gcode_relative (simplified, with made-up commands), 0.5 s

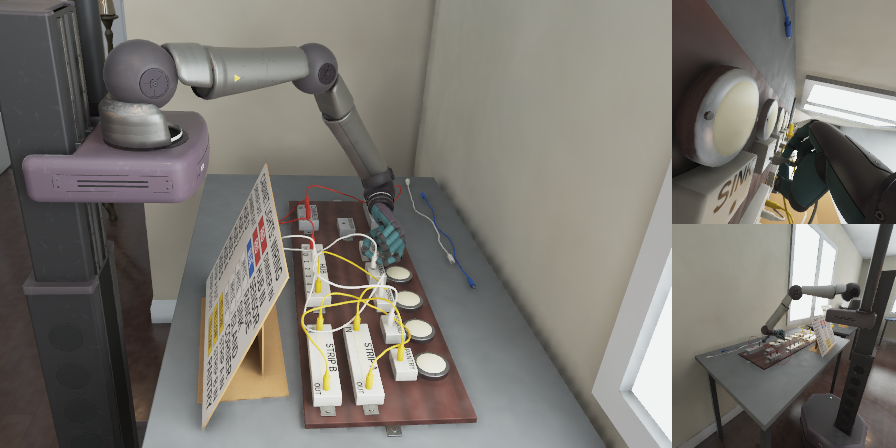R 497 95 855, -59 -63 -50, 71 -70 4, 0, tips 17 36 106, 18 57 108, 7 45 63, -10 43 56, -22 41 51. Base. Camera 265 -984 1510, 12 88 -46, 99 -10 6

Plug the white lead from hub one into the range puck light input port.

G91 G1 X0.2 Y1.1 Z-8.6
